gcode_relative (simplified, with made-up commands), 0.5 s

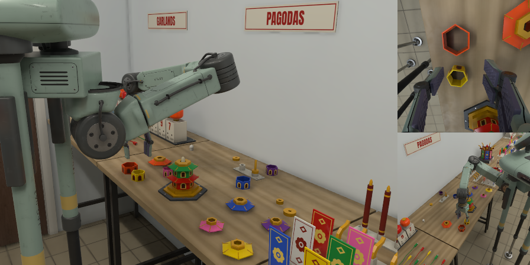R 275 408 85, 0 -1 -100, 89 45 -1, 64. Base. Camera 402 -844 507, 7 96 -27, 100 -7 1

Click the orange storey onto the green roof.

G91 G1 X-29.7 Y26.1 Z-12.2 A-0.3 B-0.1 C-0.9 S64.2
